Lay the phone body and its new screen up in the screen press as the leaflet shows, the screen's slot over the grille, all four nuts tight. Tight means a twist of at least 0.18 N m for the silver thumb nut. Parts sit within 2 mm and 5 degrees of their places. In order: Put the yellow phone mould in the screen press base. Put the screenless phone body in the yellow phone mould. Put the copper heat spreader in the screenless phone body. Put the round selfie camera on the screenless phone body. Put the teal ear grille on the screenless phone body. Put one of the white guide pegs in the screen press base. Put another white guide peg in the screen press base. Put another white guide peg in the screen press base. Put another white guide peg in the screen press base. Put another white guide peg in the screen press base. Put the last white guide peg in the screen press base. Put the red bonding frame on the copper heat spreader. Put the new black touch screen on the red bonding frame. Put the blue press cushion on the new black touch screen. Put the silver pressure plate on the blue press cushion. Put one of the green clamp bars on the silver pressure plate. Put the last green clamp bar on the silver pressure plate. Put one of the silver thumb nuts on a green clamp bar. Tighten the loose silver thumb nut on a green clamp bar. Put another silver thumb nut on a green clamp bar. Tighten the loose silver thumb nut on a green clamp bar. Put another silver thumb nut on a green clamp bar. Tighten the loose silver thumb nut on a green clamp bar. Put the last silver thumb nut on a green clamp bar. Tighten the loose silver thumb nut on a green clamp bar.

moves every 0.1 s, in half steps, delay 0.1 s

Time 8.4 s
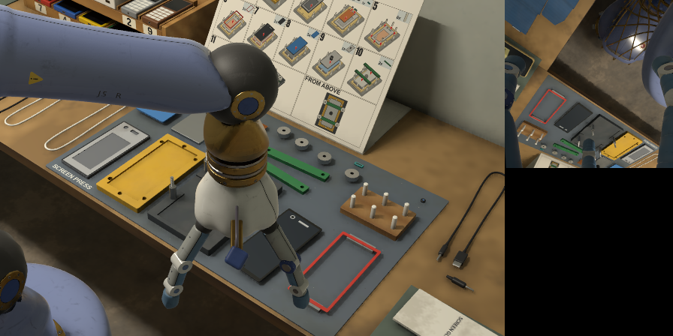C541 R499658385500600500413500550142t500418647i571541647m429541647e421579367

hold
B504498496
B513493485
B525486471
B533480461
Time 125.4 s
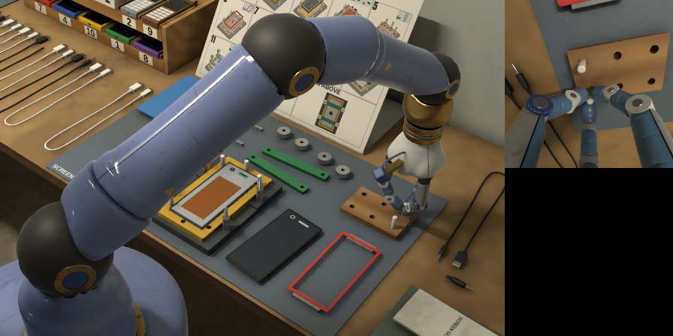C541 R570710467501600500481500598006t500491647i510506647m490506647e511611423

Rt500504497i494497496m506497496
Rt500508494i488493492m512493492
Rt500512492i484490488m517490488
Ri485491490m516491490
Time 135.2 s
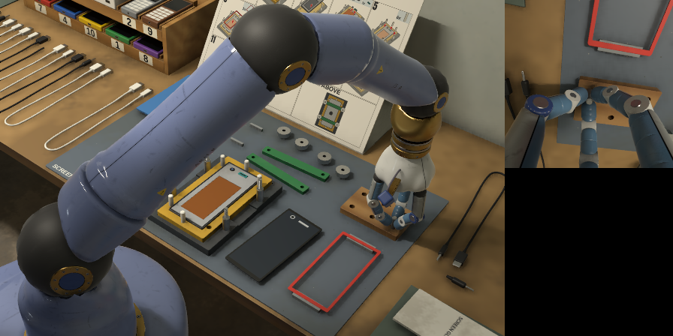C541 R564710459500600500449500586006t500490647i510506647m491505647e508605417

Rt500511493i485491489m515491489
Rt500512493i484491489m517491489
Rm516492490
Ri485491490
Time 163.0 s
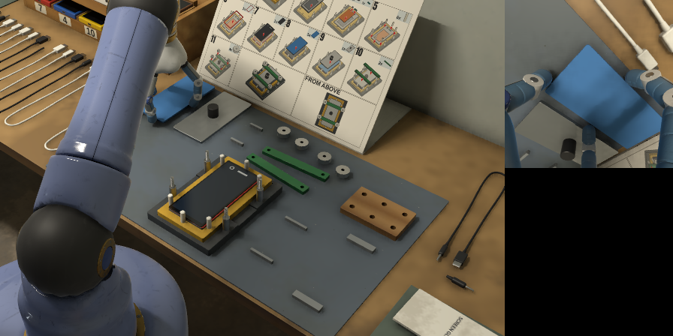C541 R464714545501600500542500591090t500447646i546527647m454526647e466622469

hold
Rt500506500i495497500m505497500
Rt500512500i490494500m510494500
Rt500512500i490494500m510494500
Rt500501500i499499500m502500500
Rt500504499i493496499m507497499
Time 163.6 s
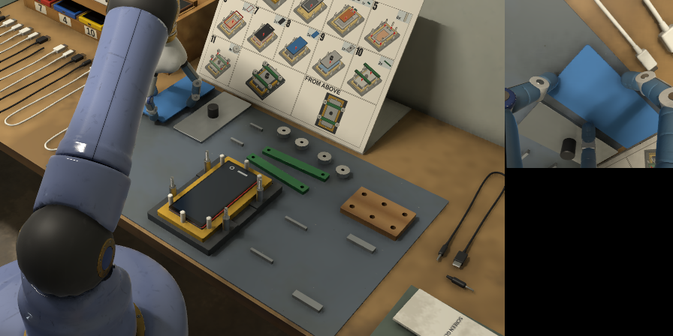C541 R464714545501600500542500591077t500455647i541523647m459523647e466622469

Rt500505499i490495498m510495498
hold
hold
R501498499
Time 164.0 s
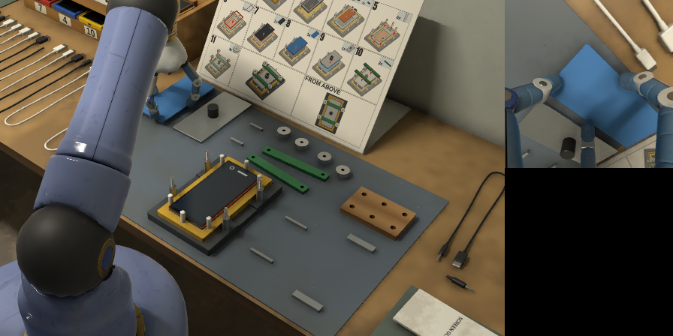C541 R464713545501600500542500591073t500457646i539522646m460522647e466622469

R501494499
R500484500
R499474499
R502458490
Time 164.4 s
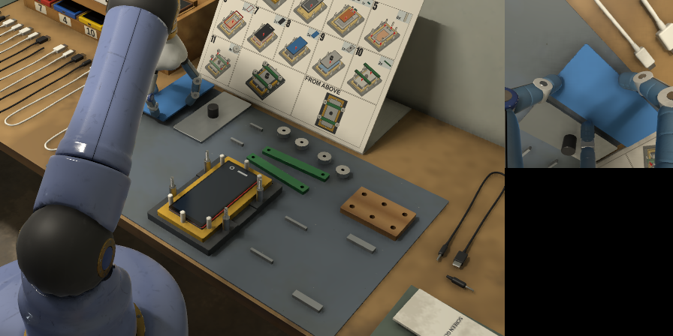C541 R464712545501600500542500591072t500458646i540522646m460521646e466621468

R508446479
R513448455e518446458
R521462431
R527472412
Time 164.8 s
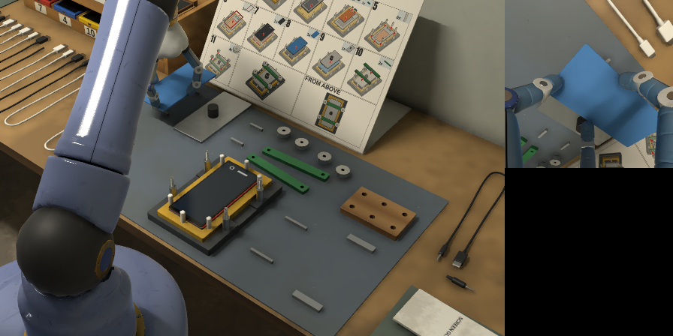C541 R466702538501600500542499591072t500458646i540521646m460521646e467613463

R529478402
R530482398
R532484396
R530484395
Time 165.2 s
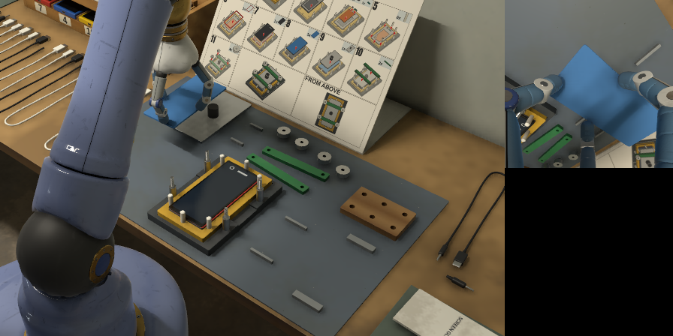C541 R472698518501600501542499591071t500459646i540521646m460520646e471598447

R530484398
R530484398
R530484398
R530484398
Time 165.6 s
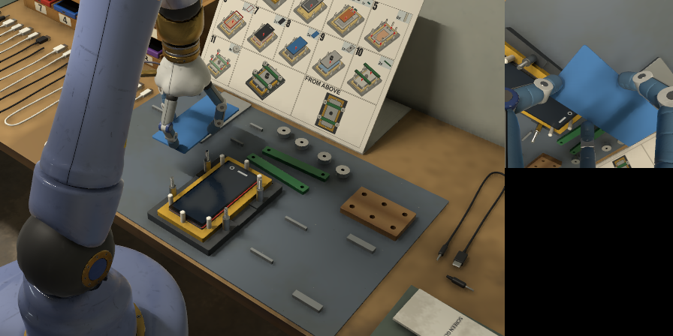C541 R478694496501600501542499591071t500459646i540521646m460521646e469587431

R532486399
R530492403
R527502415
R519522438
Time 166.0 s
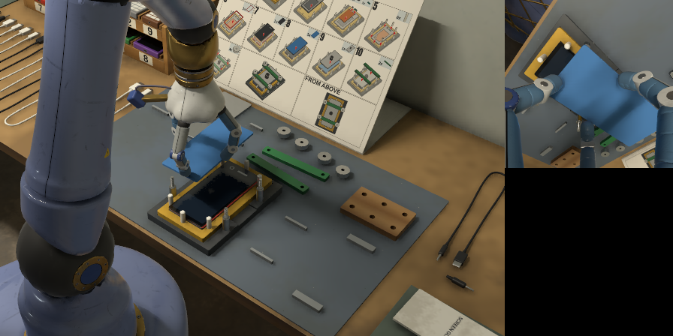C541 R483692478501600501542499591071t500459646i540521646m460521646e463581415

R514538459
R508538479
R502528490
R499514499
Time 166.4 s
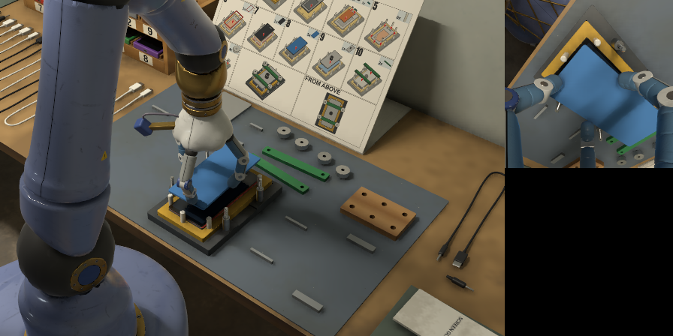C541 R486699468500600500542500591071t500459646i540521646m460521646e463580413

hold
R500500500
hold
R500502500500502500500
R500508500501506501500
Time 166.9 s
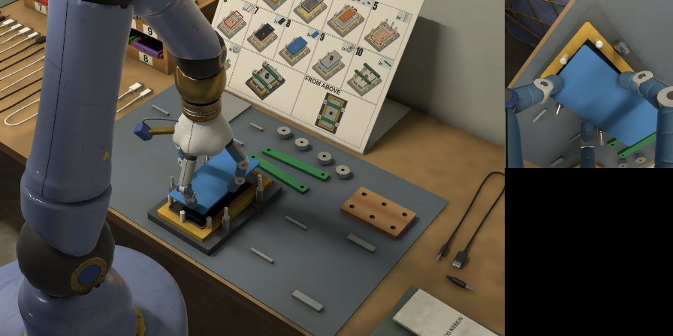C541 R486700468500600500542500591071t500459646i540521646m460521646e464581414

R500514500501508501500
R500516500
R499514499
R500512500
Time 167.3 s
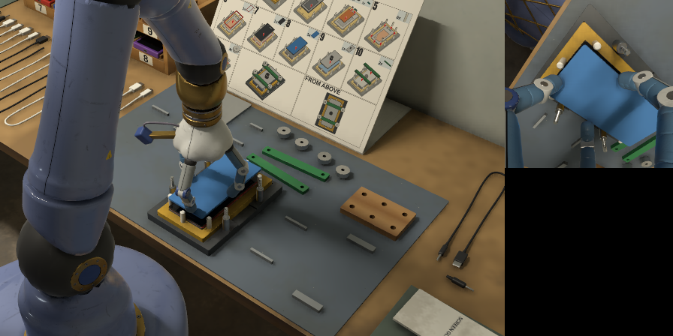C541 R486703468500600500546500589071t500459646i540521646m460521646e466581416

R501512499
R501514499
R500514500
R500508500
